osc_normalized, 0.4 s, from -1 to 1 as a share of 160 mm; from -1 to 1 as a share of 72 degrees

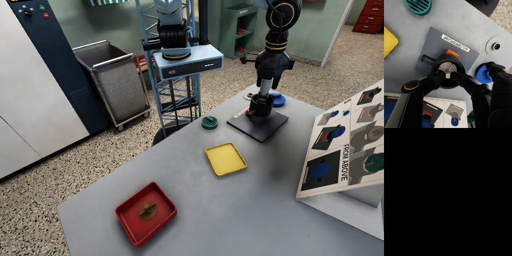R 566 214 126, -4 4 -100, -74 67 5, 9, tips 0 -18 176, 30 95 176, 0 15 178, -30 95 176. Camera 1043 -196 505, -72 18 -67, 30 95 -6

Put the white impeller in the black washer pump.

[0.000, 0.002, -0.021, 0.000, 0.000, 0.000, 1.00, 0.000, 0.000, 0.000, 0.000, 0.000, 0.000, 0.000, 0.000, 0.000, 0.000, 0.000, 0.000]
